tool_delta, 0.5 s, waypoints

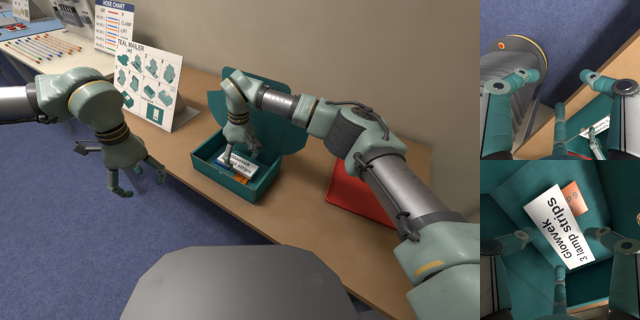R -3 478 459, 0 100 0, -100 0 9, 78, tips 0 -48 146, 41 24 146, -40 23 146. L -254 411 306, 0 100 -1, -51 1 86, 66, tips 0 41 146, 36 -21 147, -35 -20 147. Base. Head -1 47. Camera 1338, 0 74 68, 100 0 0

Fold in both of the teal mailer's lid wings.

R526474428500500477474t500510500i490494499m509495499 L500500500500500500501t500500500i500500500m500500500 B500500500
